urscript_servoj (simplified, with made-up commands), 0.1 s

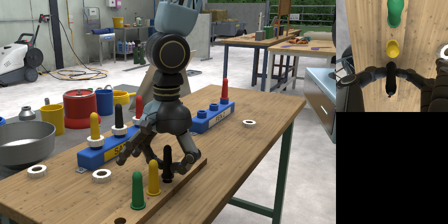R joints -15 33 6 132 -10 16 48, 504 159 52, 0 0 -100, 95 -31 0, 17, tips 0 -24 157, 30 115 165, 0 17 159, -30 113 167. Torso joints 565. Base. Camera 349 837 425, 21 -93 -31, -98 -22 0
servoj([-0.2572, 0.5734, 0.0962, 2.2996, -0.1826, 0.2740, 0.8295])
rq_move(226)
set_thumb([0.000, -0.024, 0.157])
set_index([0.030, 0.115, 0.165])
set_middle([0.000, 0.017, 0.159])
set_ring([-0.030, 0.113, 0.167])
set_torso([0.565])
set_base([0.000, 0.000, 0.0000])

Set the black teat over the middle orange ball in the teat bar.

servoj([-0.2097, 0.5176, 0.1171, 2.3160, -0.1758, 0.3160, 0.7939])
rq_move(252)
set_thumb([0.000, -0.018, 0.155])
set_index([0.030, 0.107, 0.170])
set_middle([0.000, 0.008, 0.155])
set_ring([-0.030, 0.108, 0.170])
set_base([0.000, 0.000, 0.0002])
